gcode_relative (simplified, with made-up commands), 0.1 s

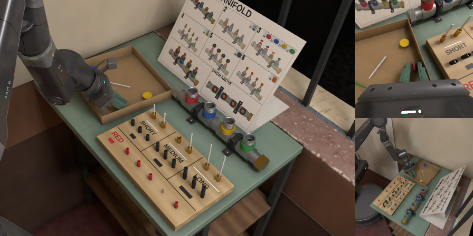R 636 55 21, 48 -43 -77, -67 -75 0, 19. Base. Camera -67 -443 855, 63 29 -72, 47 -88 7

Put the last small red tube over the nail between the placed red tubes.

G91 G1 X0.0 Y0.0 Z0.0 A0.0 B0.0 C0.0 S0.0
